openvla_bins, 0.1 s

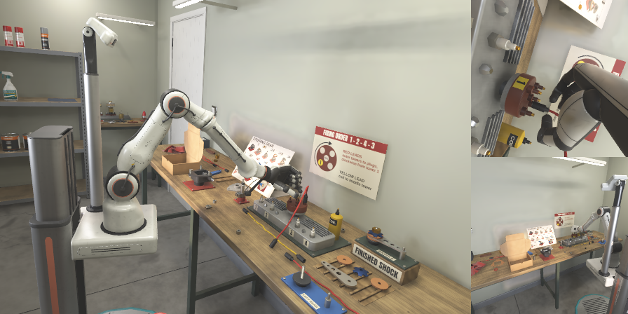R 304 169 1386, 83 53 -18, 34 -23 91, 17, tips 24 40 155, 24 94 157, 9 62 105, -14 57 94, -30 55 85. Base. Camera 681, 8 -96 -27

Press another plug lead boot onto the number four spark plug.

122 123 116 129 124 124 32 128 128 128 128 128 128 128 128 128 128 128 128 128 128 128 128 128 128
